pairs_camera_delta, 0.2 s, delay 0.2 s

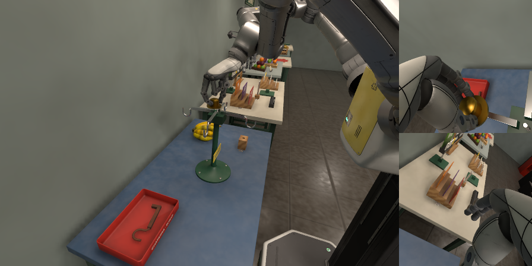R 248 -346 1068, -2 88 48, 45 -42 79, 104, tips 9 -10 133, 26 113 134, 7 112 136, -11 44 71. L 53 -117 707, -3 88 47, 92 -16 36, 25, tips 15 -28 134, 26 -70 136, 6 -68 135, -11 -47 60. Base. Camera 616, 3 -88 -48

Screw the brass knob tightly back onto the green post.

R: position x=+0 y=+0 z=+0 grip=-1 thumb thumb_x=+0 thumb_y=+0 thumb_z=+0 middle middle_x=+0 middle_y=+0 middle_z=+0 ring ring_x=+0 ring_y=-1 ring_z=-1 | L: position x=+21 y=-29 z=+65 rotation rx=+0.8 ry=-10.5 rz=-5.3 grip=-15 thumb thumb_x=+0 thumb_y=-21 thumb_z=-6 index index_x=-2 index_y=+13 index_z=-4 middle middle_x=+0 middle_y=+10 middle_z=-4 ring ring_x=+0 ring_y=+0 ring_z=+0 | base forward=+0 left=+0 turn_left=+0.0
